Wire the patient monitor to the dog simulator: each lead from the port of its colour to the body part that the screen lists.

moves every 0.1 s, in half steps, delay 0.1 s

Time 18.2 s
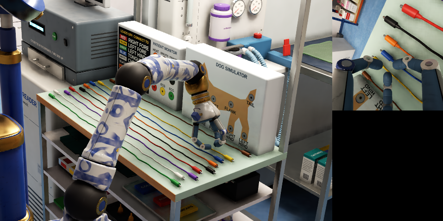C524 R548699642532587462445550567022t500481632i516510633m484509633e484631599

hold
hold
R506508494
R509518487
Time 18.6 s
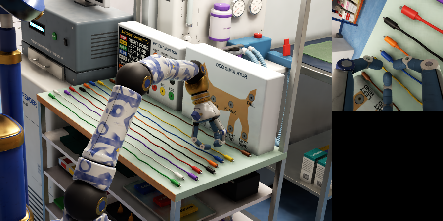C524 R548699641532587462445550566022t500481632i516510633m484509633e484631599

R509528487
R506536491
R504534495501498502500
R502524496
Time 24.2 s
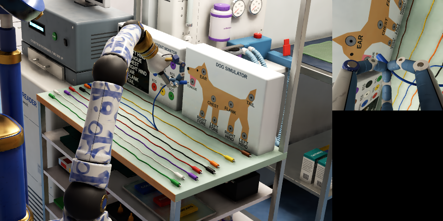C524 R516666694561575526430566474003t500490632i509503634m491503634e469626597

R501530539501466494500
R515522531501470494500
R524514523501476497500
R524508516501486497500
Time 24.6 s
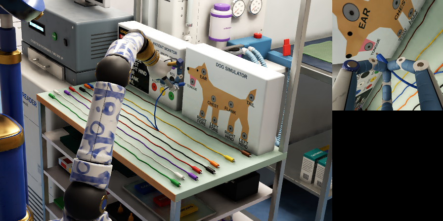C524 R516671703556572540441569459003t500490632i509503634m491503634e471626598

R516502511502494499500
R508500505
hold
hold
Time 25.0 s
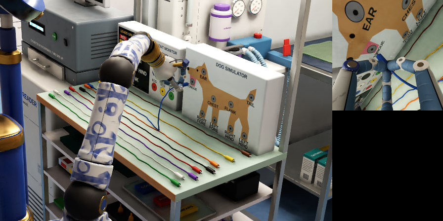C524 R519672705555572543443570456003t500490632i509503634m491503634e473627598

R500498500
hold
R504496502
R508494505
R509494506501500497500
R509496506
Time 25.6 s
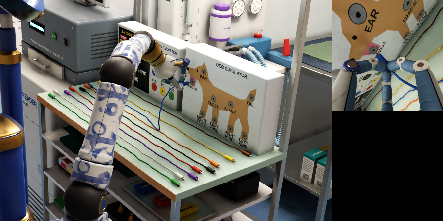C524 R520671706555572543443570456003t500490632i509503634m491503634e474628599

R509498506
R509500506
R506500506
R505498504
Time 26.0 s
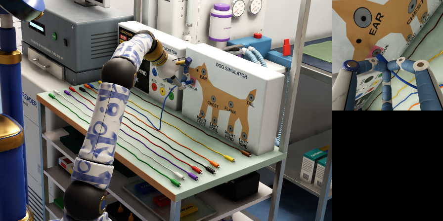C524 R522671707556571543444570456003t500490632i509503634m491503634e474629600

R507500500
R507500500
R507502503t500499501
R504504507
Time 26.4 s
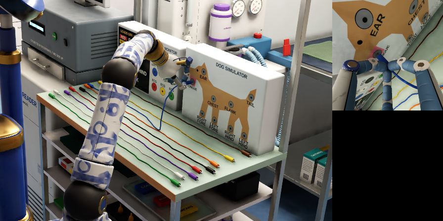C524 R523671707556571543444570456004t500490631i509504634m491504634e475629601

R504502507
R506498506
hold
R508502502
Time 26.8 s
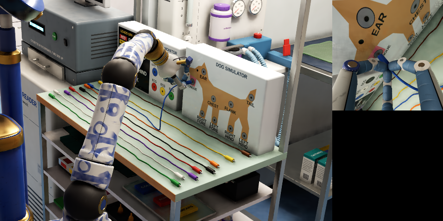C524 R523670708556571543444570457005t500490632i509505634m491505634e475630601

Ri500499499m500500498
Ri500499498
Rt500501500m501500497
hold
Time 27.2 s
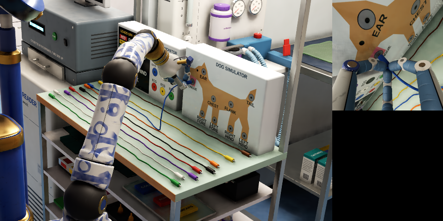C524 R523671708556571543444570456006t500489632i509506633m490506634e475630601

Rt500500501
R506500501505498492500t500503498i495497496m506497496
R508500502512500485500
R509500504514500482500i495496497m505496497
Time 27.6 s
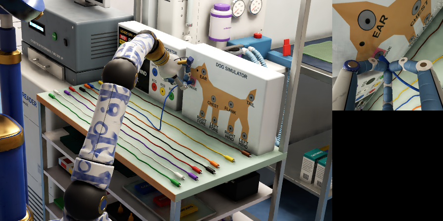C524 R524671708557569544446572457007t500490632i510507632m490507633e474629601

R510502505513500483500t500501499
R513502506508500490500
R514502508
R514504508
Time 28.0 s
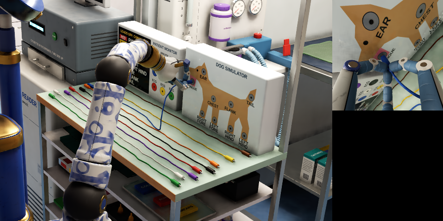C524 R524670709564558550454581464006t500491631i510506631m490506632e471627598

hold
hold
R507502503
R500500500i496497499m504497498
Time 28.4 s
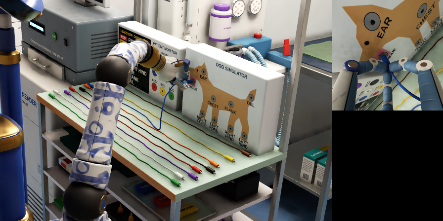C524 R524670709564558550454582464006t500491631i510506631m490506632e471627598

R497504499t500498501i499499500m501499500
R496510498t500497502i501501501m500501501
R496508498502502499500t500496502
Ri501501501m499501500
